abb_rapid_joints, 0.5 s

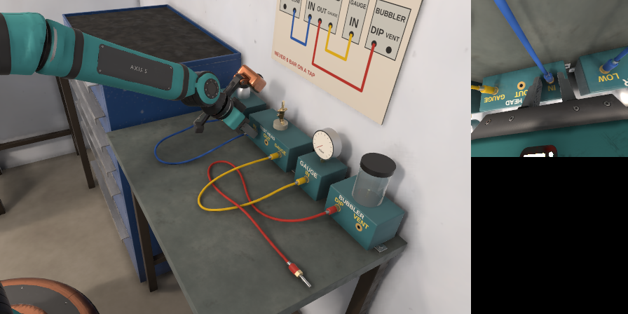R joints -3 5 112 -23 20 29, 823 5 49, 69 -10 -72, 14 99 -1, 32. Camera 232 -662 606, 51 62 -59, 79 -61 4
MoveAbsJ [-2.6,5.4,112.3,-23.0,20.2,29.3], vmax, fine, tool0;
g_MoveTo 32.5;

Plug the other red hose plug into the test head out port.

MoveAbsJ [-1.5,0.5,113.1,-32.6,28.1,45.0], vmax, fine, tool0;
